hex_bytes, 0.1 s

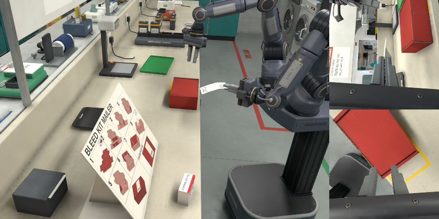R 154 552 1466, -10 98 -15, -76 2 65, 24. L 282 564 1184, -71 9 70, 4 100 -9, 0. Base. Camera 744, 1 50 87, 100 -3 0

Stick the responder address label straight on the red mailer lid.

8DA84E83083C7C673FFFF8498178E2811817807FFF800800800
